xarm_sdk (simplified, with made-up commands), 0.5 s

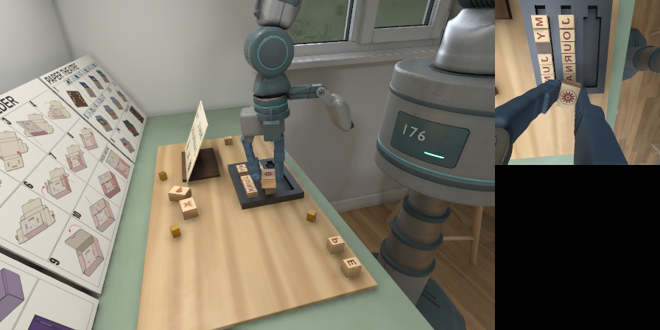R 471 -136 73, -5 5 -100, -80 60 7, 29. Base. Camera 768 242 381, -44 -74 -51, -84 53 -4
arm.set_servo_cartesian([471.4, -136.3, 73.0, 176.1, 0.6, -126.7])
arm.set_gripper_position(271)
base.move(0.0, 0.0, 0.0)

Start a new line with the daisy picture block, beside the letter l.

arm.set_servo_cartesian([419.3, -147.9, 63.9, 173.9, 0.2, -108.3])
arm.set_gripper_position(187)
